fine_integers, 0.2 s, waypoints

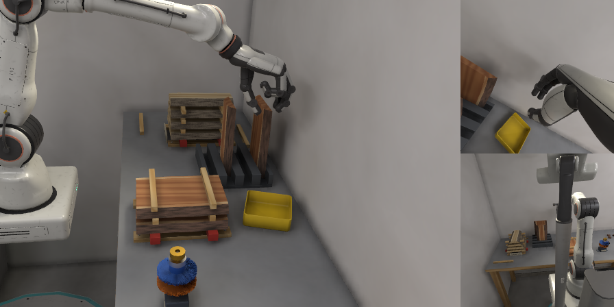R 722 -23 320, 23 0 -97, 97 -2 23, 36, tips 21 38 177, 33 95 178, 9 95 178, -14 57 94, -31 56 84. Base. Camera 351 -1141 741, 22 87 -44, 98 -20 8
72182,-2264,32045,21180,20852,2406,3575,2092,3783,17671,3339,9481,17827,903,9496,17778,-1386,5665,9417,-3057,5581,8446,0,0,0

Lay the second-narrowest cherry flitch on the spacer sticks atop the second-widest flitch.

72145,-2562,32044,21203,20884,2471,3581,2103,3764,17674,3337,9486,17825,901,9500,17774,-1404,5686,9355,-2985,5589,8410,290,1735,-1
